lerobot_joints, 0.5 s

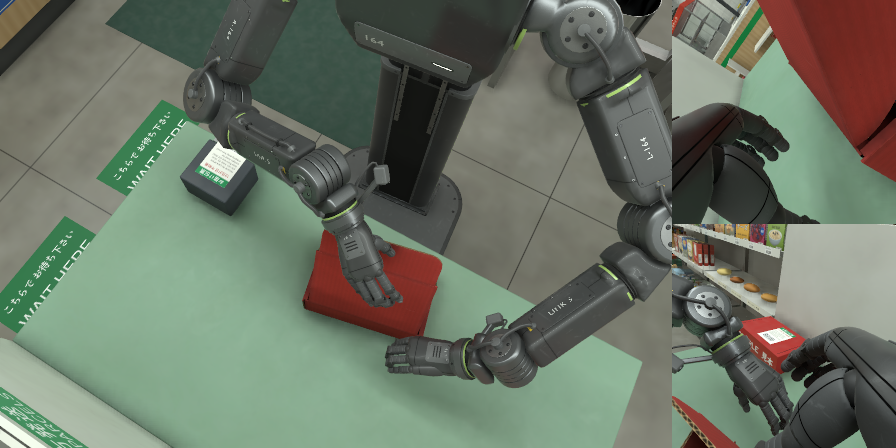R joints 39 20 -58 116 36 -59 55, 428 116 276, -14 56 -82, 87 46 17, 68, tips 12 0 105, 17 81 105, 4 80 105, -11 81 102, -23 81 89. L joints 44 54 -70 85 -69 41 99, 504 209 102, 19 -12 -97, -15 98 -15, 60, tips 12 -3 105, 18 -76 105, 4 -76 105, -11 -76 102, -22 -76 91. Torso joints 812. Base. Camera 682 130 1080, -34 -15 -93, -43 90 1
{"right_j1.pos": 39.4, "right_j2.pos": 19.9, "right_j3.pos": -58.2, "right_j4.pos": 116.2, "right_j5.pos": 35.9, "right_j6.pos": -59.2, "right_j7.pos": 54.5, "right_grip.pos": 85, "right_thumb_x.pos": 12.3, "right_thumb_y.pos": -0.4, "right_thumb_z.pos": 105.0, "right_index_x.pos": 17.5, "right_index_y.pos": 80.7, "right_index_z.pos": 105.1, "right_middle_x.pos": 3.6, "right_middle_y.pos": 80.4, "right_middle_z.pos": 104.9, "right_ring_x.pos": -10.6, "right_ring_y.pos": 80.8, "right_ring_z.pos": 102.2, "right_little_x.pos": -23.1, "right_little_y.pos": 81.4, "right_little_z.pos": 89.2, "left_j1.pos": 44.3, "left_j2.pos": 53.6, "left_j3.pos": -69.9, "left_j4.pos": 84.6, "left_j5.pos": -69.3, "left_j6.pos": 40.6, "left_j7.pos": 99.1, "left_grip.pos": 75, "left_thumb_x.pos": 12.1, "left_thumb_y.pos": -2.8, "left_thumb_z.pos": 104.7, "left_index_x.pos": 17.7, "left_index_y.pos": -75.6, "left_index_z.pos": 105.5, "left_middle_x.pos": 3.8, "left_middle_y.pos": -75.8, "left_middle_z.pos": 105.4, "left_ring_x.pos": -10.8, "left_ring_y.pos": -76.2, "left_ring_z.pos": 101.7, "left_little_x.pos": -22.4, "left_little_y.pos": -75.6, "left_little_z.pos": 91.4, "t1.pos": 812.0, "forward.pos": 0.0, "left.pos": 0.0, "turn_left.pos": 0.0}

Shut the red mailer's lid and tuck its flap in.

{"right_j1.pos": 25.0, "right_j2.pos": 23.3, "right_j3.pos": -69.6, "right_j4.pos": 127.3, "right_j5.pos": 7.3, "right_j6.pos": -63.0, "right_j7.pos": 60.5, "right_grip.pos": 88, "right_thumb_x.pos": 12.6, "right_thumb_y.pos": -3.7, "right_thumb_z.pos": 103.7, "right_index_x.pos": 17.7, "right_index_y.pos": 81.4, "right_index_z.pos": 105.1, "right_middle_x.pos": 3.7, "right_middle_y.pos": 80.9, "right_middle_z.pos": 104.9, "right_ring_x.pos": -10.6, "right_ring_y.pos": 80.3, "right_ring_z.pos": 102.2, "right_little_x.pos": -23.4, "right_little_y.pos": 81.5, "right_little_z.pos": 89.3, "left_j1.pos": 46.1, "left_j2.pos": 44.3, "left_j3.pos": -77.1, "left_j4.pos": 85.6, "left_j5.pos": -81.3, "left_j6.pos": 33.1, "left_j7.pos": 112.1, "left_grip.pos": 75, "left_thumb_x.pos": 12.3, "left_thumb_y.pos": -2.5, "left_thumb_z.pos": 104.3, "left_index_x.pos": 17.8, "left_index_y.pos": -75.9, "left_index_z.pos": 105.7, "left_middle_x.pos": 3.3, "left_middle_y.pos": -75.4, "left_middle_z.pos": 105.2, "left_ring_x.pos": -10.8, "left_ring_y.pos": -76.3, "left_ring_z.pos": 101.6, "left_little_x.pos": -22.8, "left_little_y.pos": -78.0, "left_little_z.pos": 91.3, "t1.pos": 811.9, "forward.pos": 0.1, "left.pos": -0.1, "turn_left.pos": 0.0}
